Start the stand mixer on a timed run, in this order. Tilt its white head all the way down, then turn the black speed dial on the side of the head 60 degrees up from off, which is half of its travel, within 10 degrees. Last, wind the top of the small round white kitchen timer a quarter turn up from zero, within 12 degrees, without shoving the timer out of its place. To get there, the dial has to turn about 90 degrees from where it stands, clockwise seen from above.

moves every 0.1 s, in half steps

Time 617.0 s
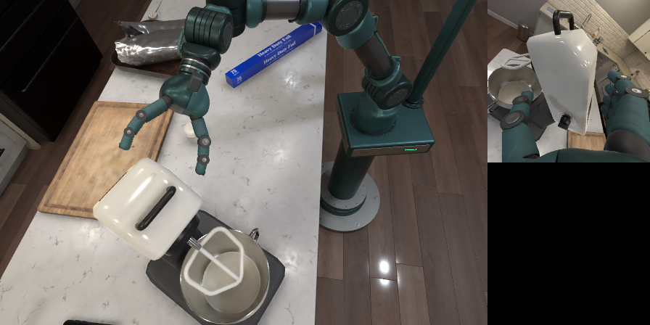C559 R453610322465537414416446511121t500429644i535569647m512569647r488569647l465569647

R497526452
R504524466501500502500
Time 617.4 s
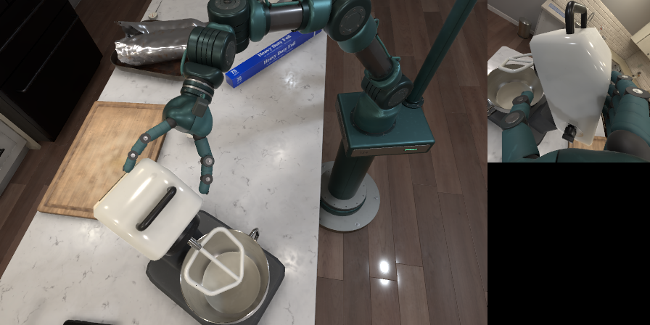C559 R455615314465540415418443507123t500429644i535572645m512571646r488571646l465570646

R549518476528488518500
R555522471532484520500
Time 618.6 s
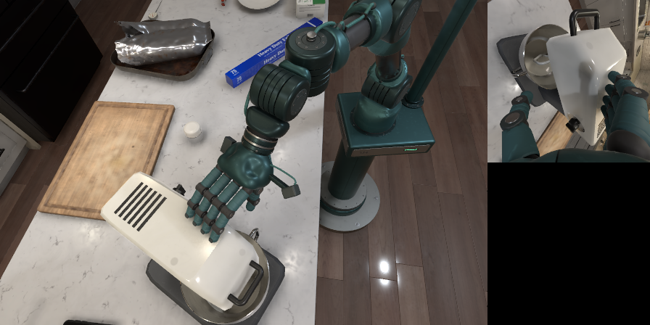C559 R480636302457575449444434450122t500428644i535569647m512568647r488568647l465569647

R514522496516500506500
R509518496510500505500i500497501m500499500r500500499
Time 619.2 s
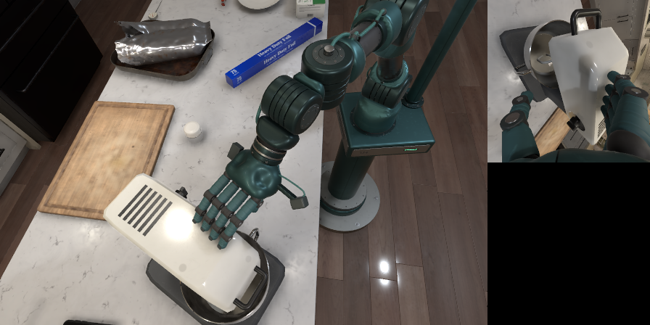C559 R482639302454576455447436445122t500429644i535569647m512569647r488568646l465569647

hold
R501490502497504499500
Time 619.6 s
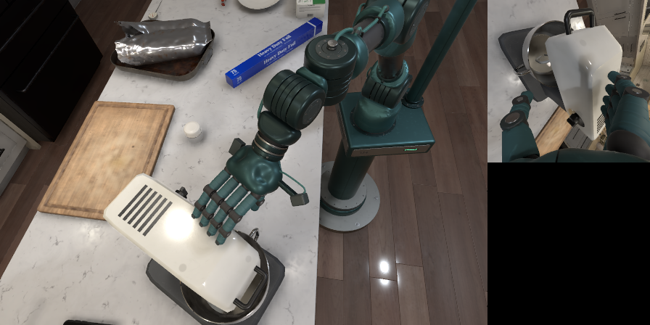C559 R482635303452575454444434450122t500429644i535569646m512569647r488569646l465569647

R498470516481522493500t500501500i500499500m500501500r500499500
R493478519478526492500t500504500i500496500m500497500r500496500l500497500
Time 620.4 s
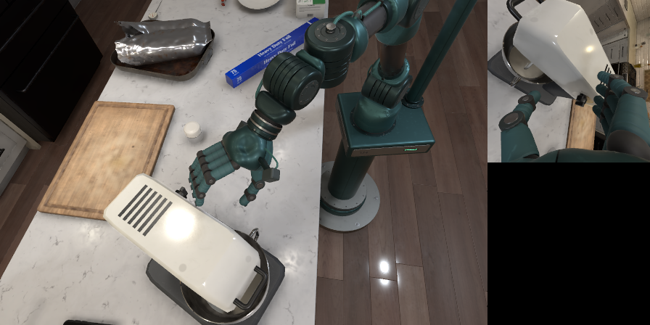C559 R476632312442566452425434499092t500442645i535553647m512552647r488552647l465551647

R477508527478526492500t500507500i500495500m500496500r500496500l500496500
R477508524477526494500t500501500i500499500m500501500r500499500l500499500
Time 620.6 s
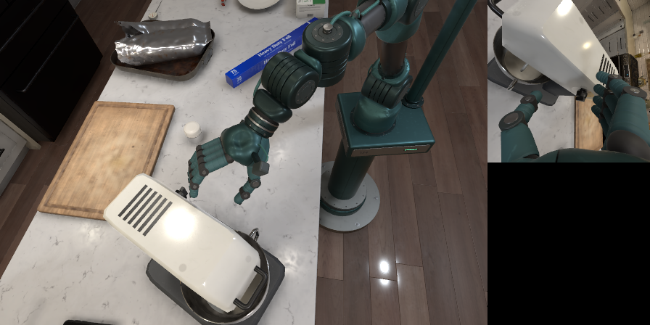C559 R473632315440564452424437512087t500445645i535550647m512550647r488550647l465550647

R477510524477526494500t500507501i500495501m500496500r500495501l500494500
R476508525475526495500t500500499i500498500m500499499r500498500l500499499
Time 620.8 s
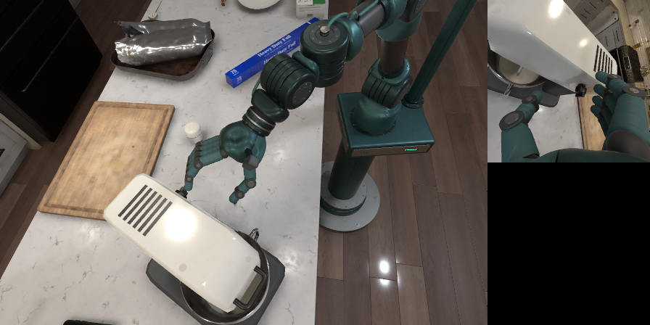C559 R471633317437562453424439521086t500445645i535549647m512550647r488550647l465549647

R475508528475526495500t500503499m500498500l500499500
R476510525476526496500t500505500i500499500m500499500r500499500l500499500
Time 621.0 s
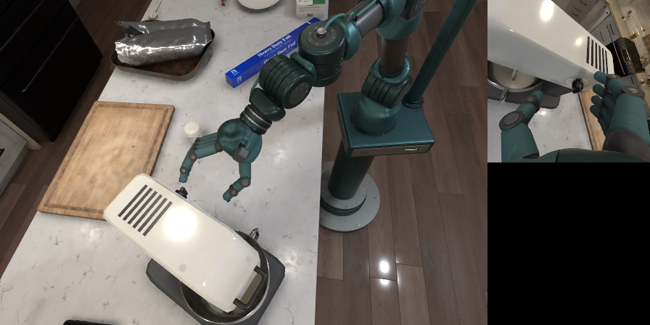C559 R468634321433558454426444537082t500447645i535547647m512548647r488548647l465548647

R477510524476526496500t500518499i500494500m500493500r500493500l500494500
R477510524475526497500t500501500i500501500m500501500r500501500l500501500
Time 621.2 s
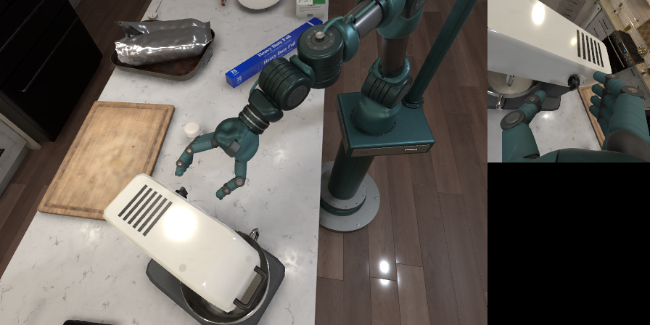C559 R465635323429555455429449549073t500454645i535545647m512545647r488545647l465545647

R477508527475526497500t500499500m500502500r500502500l500502500
R476510525475524497500
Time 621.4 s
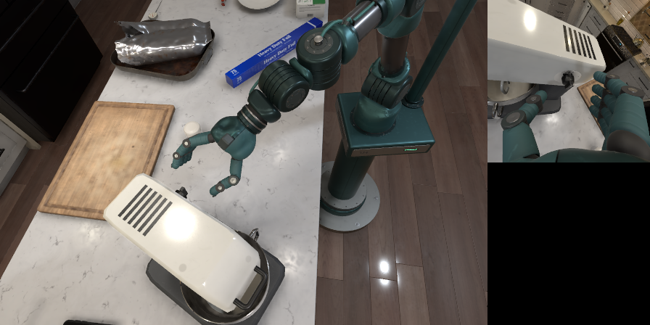C559 R463636326426551457434455560077t500452645i535547647m512547647r488547647l465547647

R476510525476524499500
R483508518481518500500
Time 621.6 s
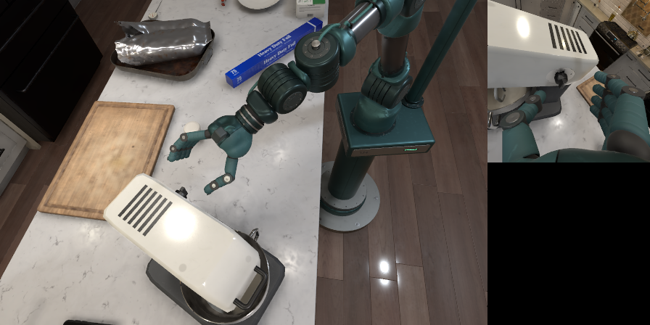C559 R460637329422548459439461569079t500451645i535548647m512548647r488548647l465547647

hold
hold
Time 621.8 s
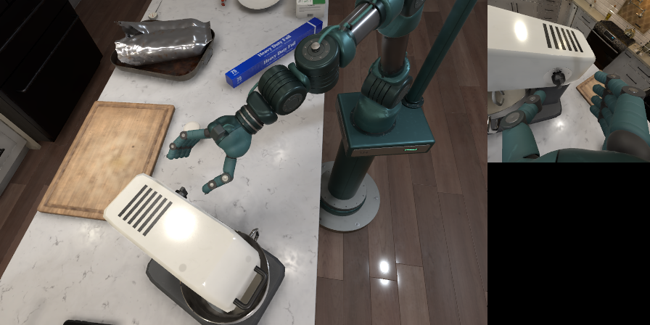C559 R460637329422547459441463571079t500450645i535548647m512548647r488548647l465547647

R496500500500502500500
R476500496
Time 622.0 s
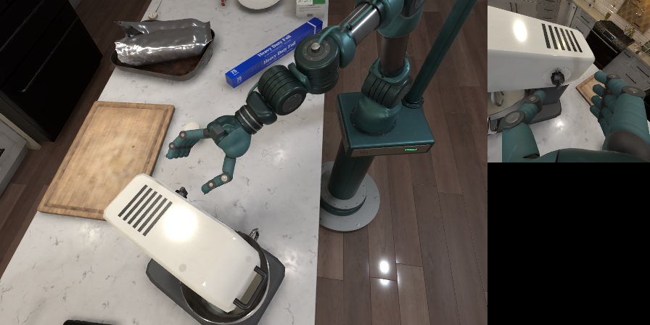C559 R459637329421547460441463572079t500450645i535548647m512548647r488548647l465547647

R455500493
R456502498
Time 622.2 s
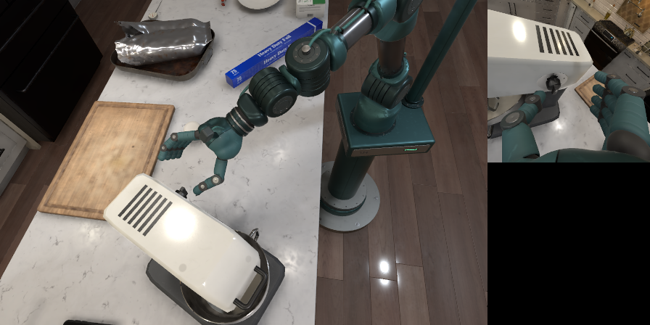C559 R454637328421547460441463572079t500450645i535548647m512548647r488548647l465547647

R466500506
R478498507
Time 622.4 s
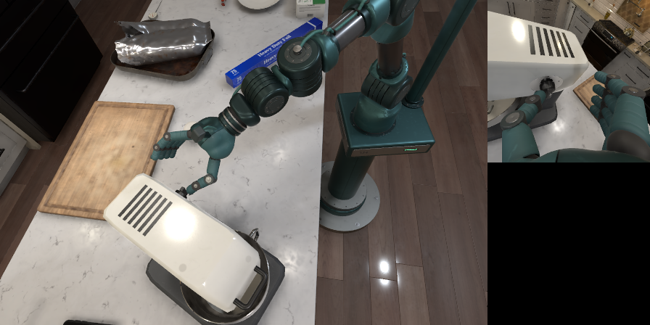C559 R451637329421547460441463572079t500450645i535548647m512548647r488548647l465547647

R487496506
R491494508
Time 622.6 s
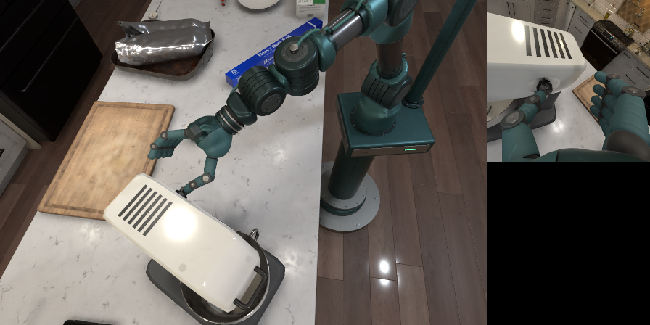C559 R449637330421547460441463572080t500450645i535548647m512548647r488548647l465547647

R489496509
R488496508t500501499
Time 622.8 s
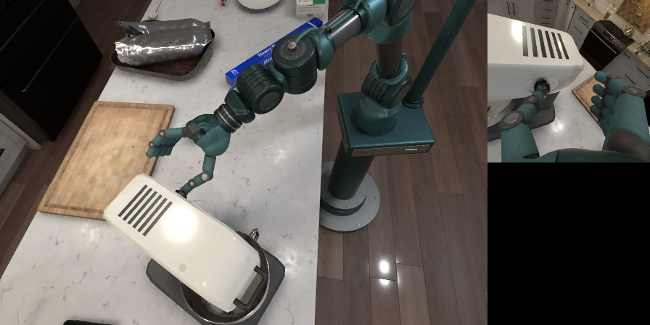C559 R448636330422547459441463572083t500447645i535548647m512548647r488548647l465547647

R488496508500500500500
R487498509t500505500
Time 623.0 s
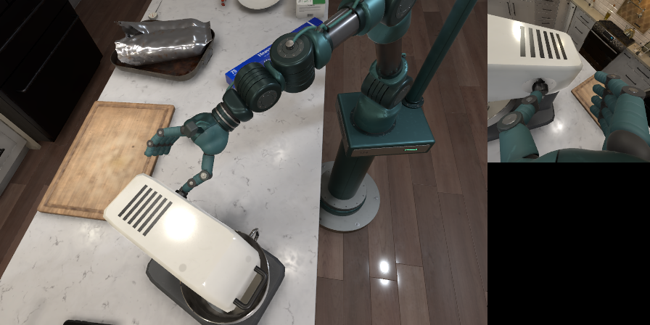C559 R448636331422547459440463571085t500444644i535548647m512548647r488548647l465547647

R488500508t500507500
R492502505t500508500
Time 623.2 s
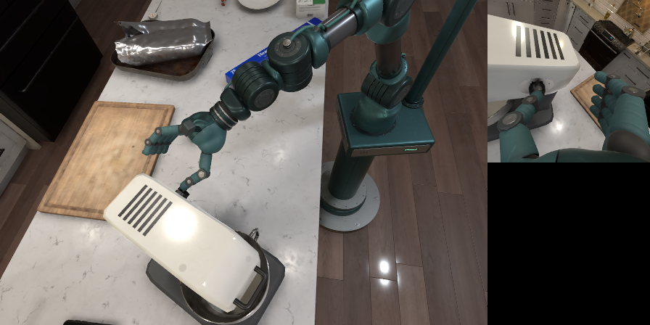C559 R447636332422547459441463571083t500447644i535548647m512548647r488548647l465547647

R500500504t500507500
R516498514t500507501
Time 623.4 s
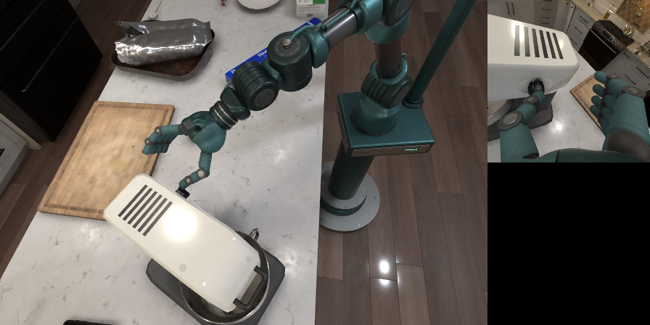C559 R446636332422547459441463571081t500449644i535548647m512548647r488548647l465547647

R537494524
R559496533t500500501
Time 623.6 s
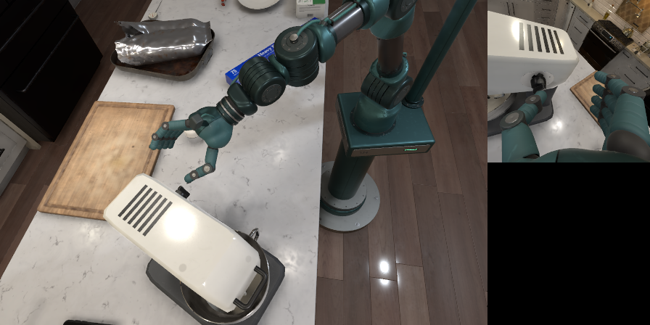C559 R452635335421547459441463572077t500453644i535548647m512548647r488548647l465547647

R571504535t500498500
R550506522t500497500
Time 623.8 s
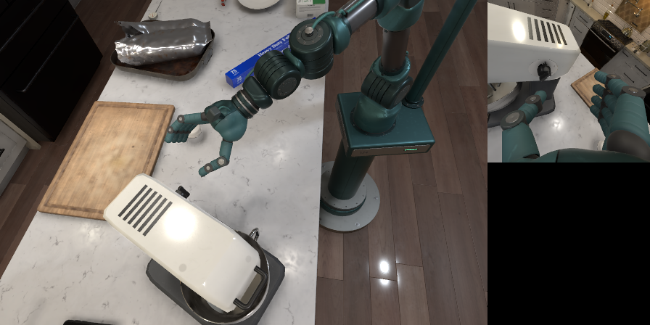C559 R459636339421546459441463572078t500452645i535548647m512548647r488548647l465547647

R518502505
hold
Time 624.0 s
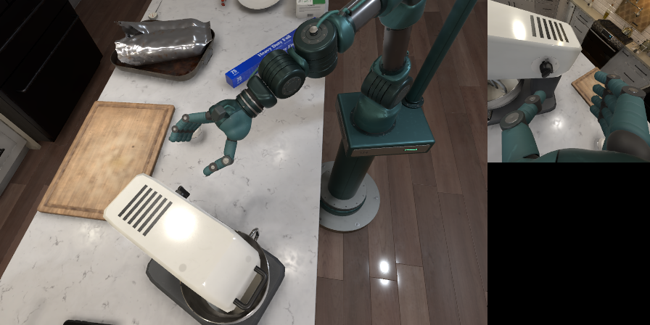C559 R460636339421547460441463572079t500451645i535548647m512548647r488548647l465547647

hold
R500500500
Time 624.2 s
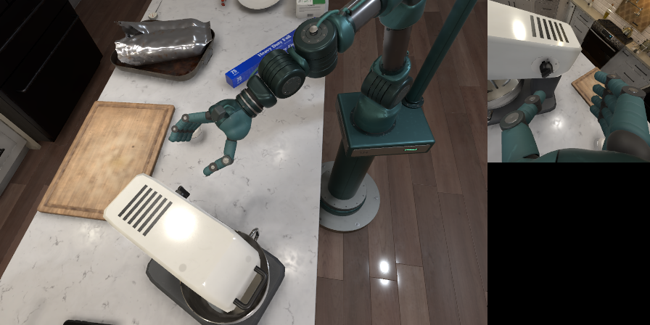C559 R460636339421547460441463572079t500450645i535548647m512548647r488548647l465547647

hold
hold
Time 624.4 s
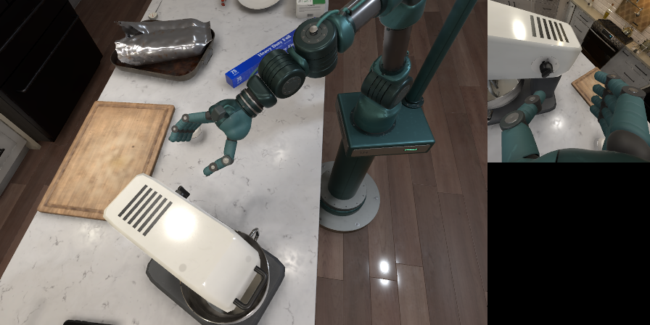C559 R460636339421547460441463572079t500450644i535548647m512548647r488548647l465547647

hold
hold
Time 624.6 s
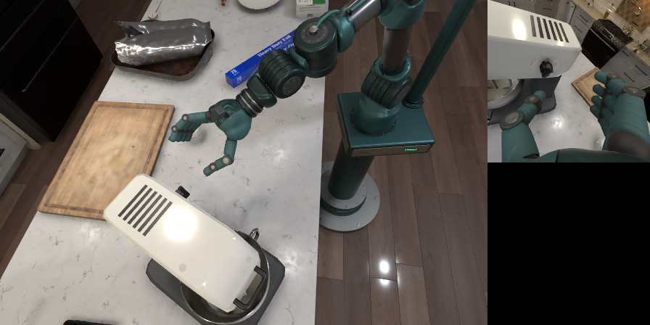C559 R460636339421547460441463572079t500450644i535548647m512548647r488548647l465547647

hold
hold
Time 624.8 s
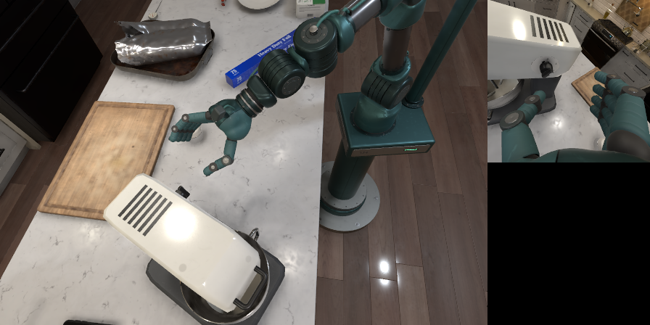C559 R460636339421547460441463572079t500450644i535548647m512548647r488548647l465547647

R475496480
R451490460
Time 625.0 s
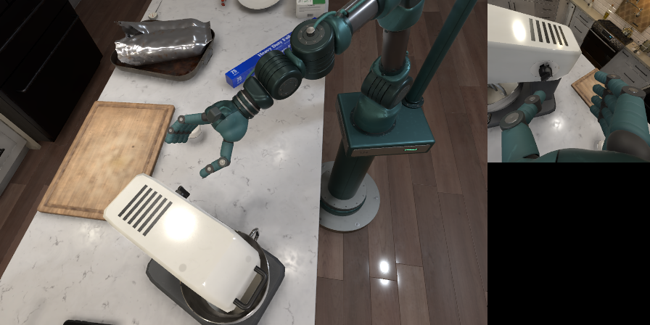C559 R456635336422547460441463572079t500450644i535548647m512548647r488548647l465547647

R447496458
R457498471
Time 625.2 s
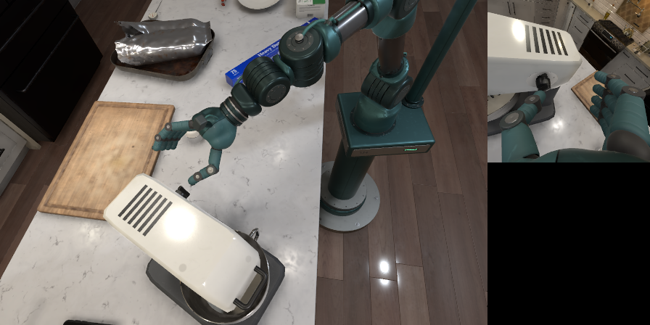C559 R451635332422547460441463571079t500450644i535548647m512548647r488548647l465547647

R469506485
R479508497
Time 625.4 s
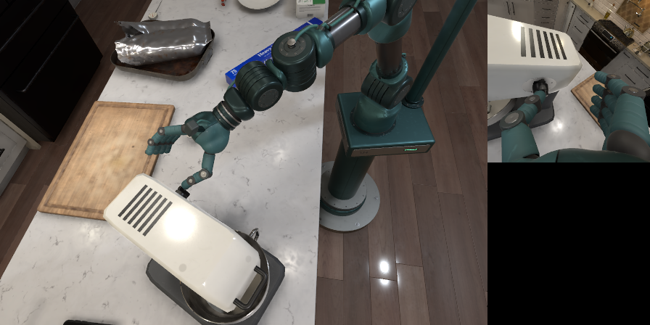C559 R448636331422547460441463571079t500450644i535548647m512548647r488548647l465547647

R486506504
R490504507
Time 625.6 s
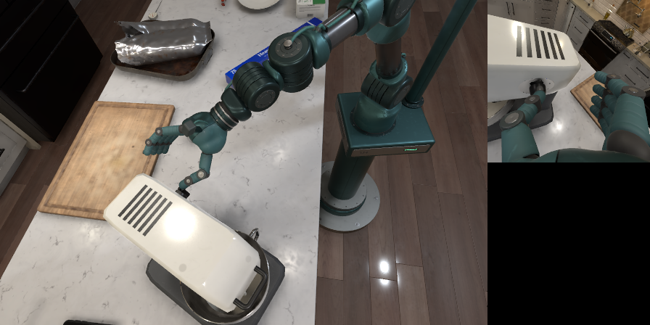C559 R447636332422547459441463571079t500450644i535548647m512548647r488548647l465547647

R491504508
R493504507
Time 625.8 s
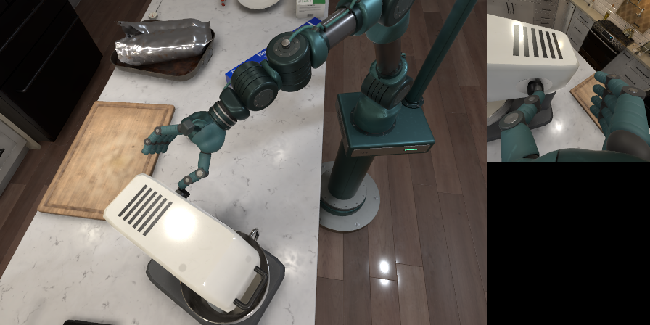C559 R446636332422547459441463572081t500449644i535548647m512548647r488548647l465547647

R495504503
R501502502
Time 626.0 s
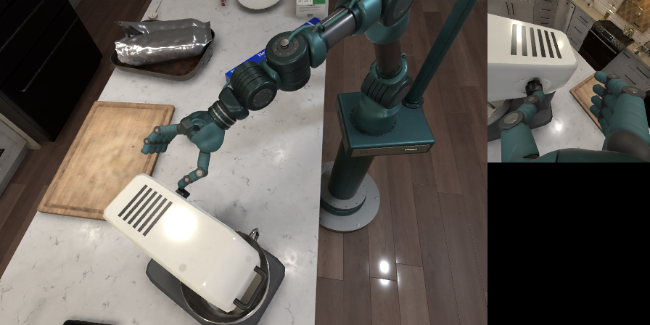C559 R446636333422547459441463572081t500449644i535548647m512548647r488548647l465547647

R516498514
R533496526
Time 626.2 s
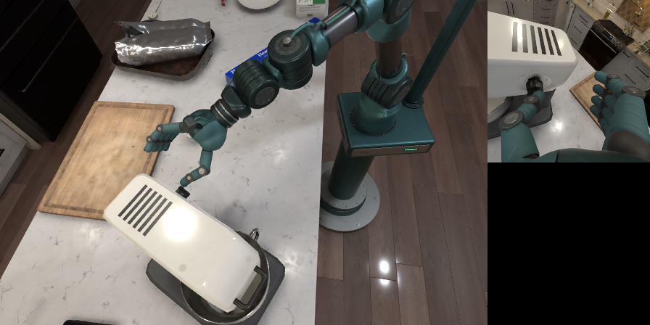C559 R448636335422547459441463572080t500449644i535548647m512548647r488548647l465547647

R559498533t500501500
R571504533
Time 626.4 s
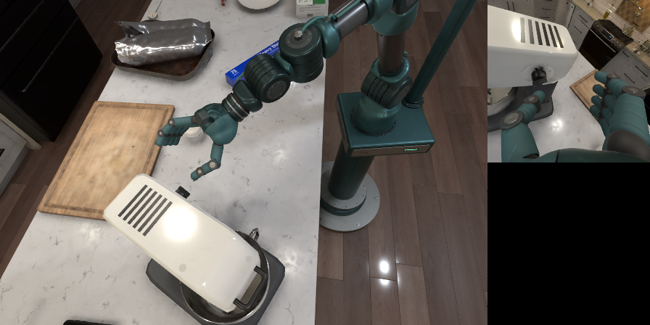C559 R455636338421547459441463572080t500449644i535548647m512548647r488548647l465547647

R550502522
hold
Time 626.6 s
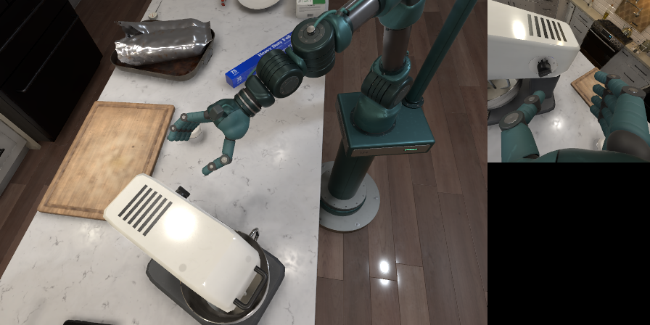C559 R459637340421547459441463572080t500449644i535548647m512548647r488548647l465547647

hold
hold
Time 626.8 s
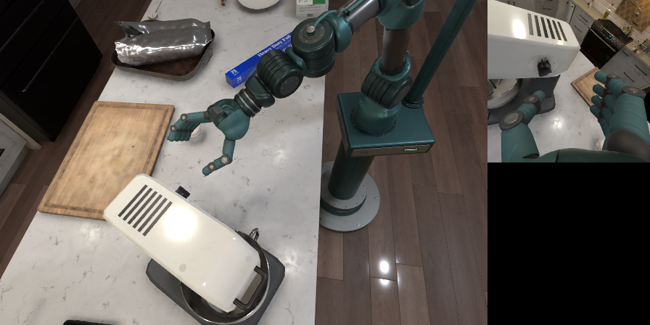C559 R459637340421547460441463572080t500449644i535548647m512548647r488548647l465547647

hold
hold
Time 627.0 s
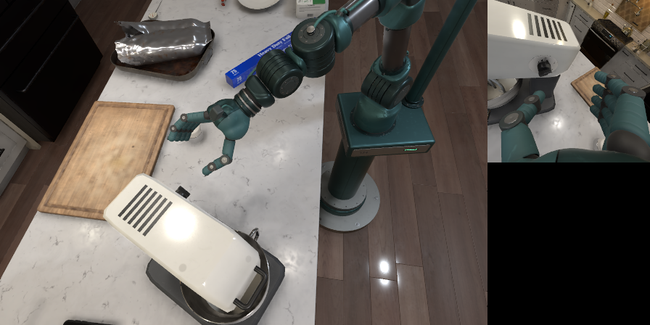C559 R459637340421547460441463572080t500449644i535548647m512548647r488548647l465547647

hold
hold
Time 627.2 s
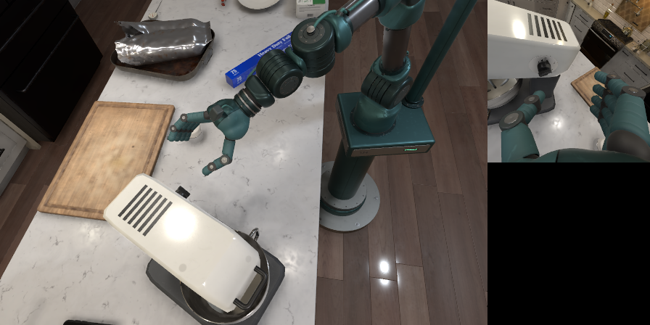C559 R459637340421547460441463572080t500449644i535548647m512548647r488548647l465547647

hold
hold
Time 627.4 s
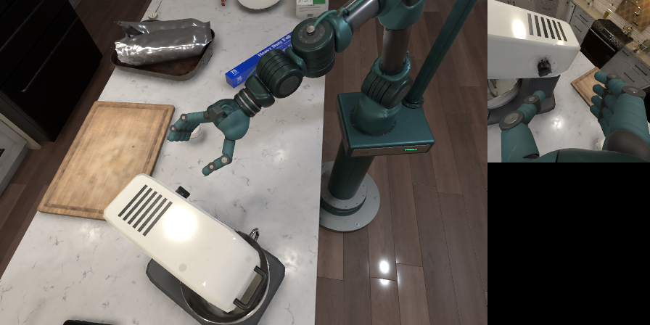C559 R459637340421547460441463572080t500449644i535548647m512548647r488548647l465547647

hold
hold
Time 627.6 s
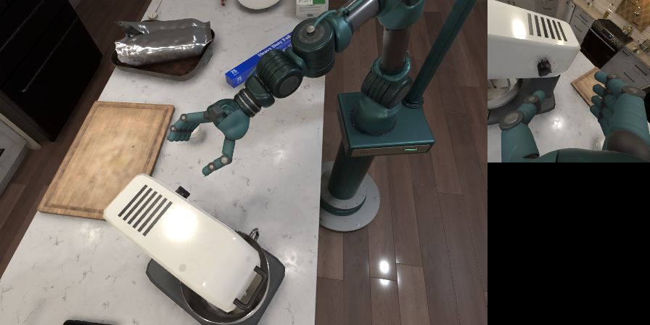C559 R459637340421547460441463572080t500449644i535548647m512548647r488548647l465547647

hold
hold
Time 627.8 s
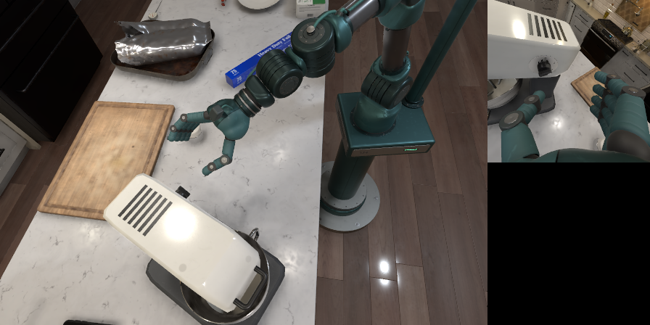C559 R459637340421547460441463572080t500449644i535548647m512548647r488548647l465547647

hold
hold
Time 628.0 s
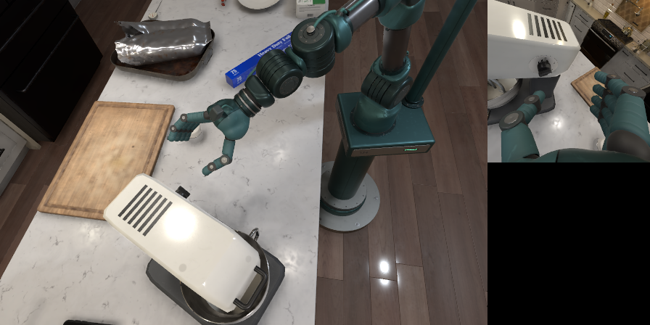C559 R459637340421547460441463572080t500449644i535548647m512548647r488548647l465547647

hold
hold
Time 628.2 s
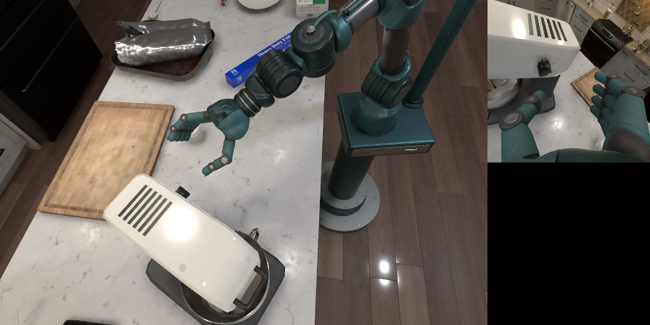C559 R459637340421547460441463572080t500449644i535548647m512548647r488548647l465547647

hold
hold
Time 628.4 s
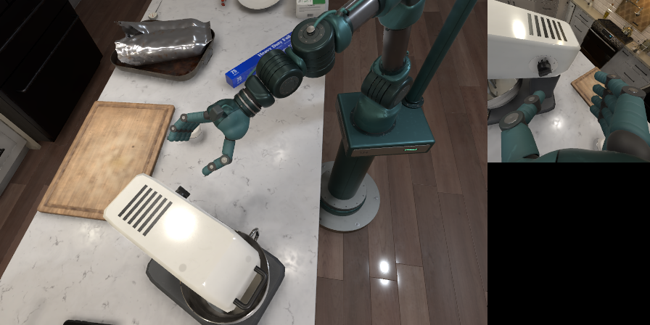C559 R459637340421547460441463572080t500449644i535548647m512548647r488548647l465547647

hold
hold
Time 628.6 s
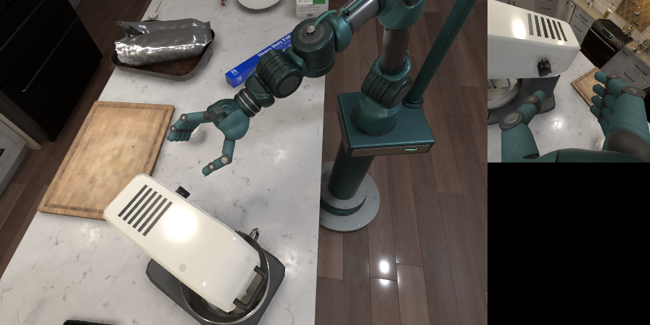C559 R459637340421547460441463572080t500449644i535548647m512548647r488548647l465547647

hold
hold
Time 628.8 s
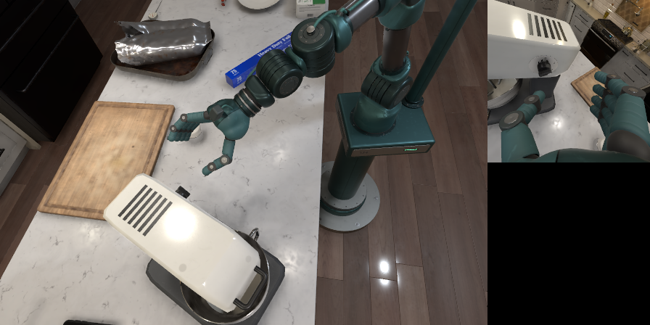C559 R459637340421547460441463572080t500449644i535548647m512548647r488548647l465547647

hold
hold
